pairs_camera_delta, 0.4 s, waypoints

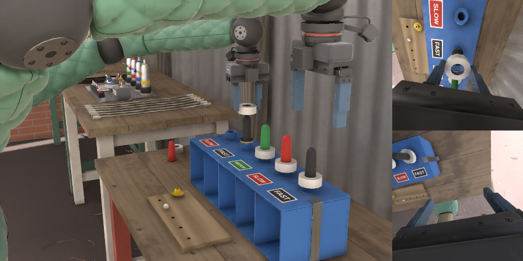R 210 -33 820, 2 96 29, 37 27 -89, 110. L 145 -71 1347, 2 96 29, 97 -9 23, 52. Base. Camera 611, -2 -96 -29

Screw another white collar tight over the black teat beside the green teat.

R: position x=+0 y=+0 z=+0 | L: position x=+1 y=+23 z=+7 grip=-10 | base forward=+0 left=+0 turn_left=+0.0
